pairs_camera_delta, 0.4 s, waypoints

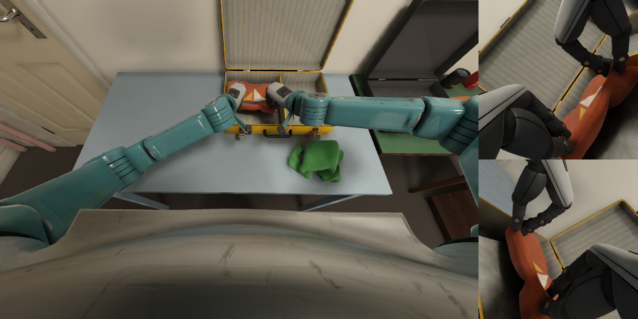R 119 -211 595, -1 -3 100, -55 -84 -3, 0, tips 19 35 125, 22 52 126, 4 48 126. L -6 -209 596, 0 -2 100, -32 95 2, 0, tips 15 -40 125, 21 -52 126, 4 -50 125. Base. Head 1 66. Camera 553, 0 -41 -91

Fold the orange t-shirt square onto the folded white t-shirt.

R: position x=+0 y=+25 z=+5 rotation rx=-2.1 ry=+0.1 rz=-0.4 grip=-1 thumb thumb_x=-2 thumb_y=+16 thumb_z=-5 index index_x=-2 index_y=-12 index_z=-5 middle middle_x=+1 middle_y=-6 middle_z=-3 | L: position x=+0 y=+25 z=+5 rotation rx=-1.7 ry=+0.0 rz=+0.0 thumb thumb_x=+1 thumb_y=-15 thumb_z=-6 index index_x=-1 index_y=+12 index_z=-4 middle middle_x=+0 middle_y=+4 middle_z=-2 | base forward=+0 left=+0 turn_left=+0.0
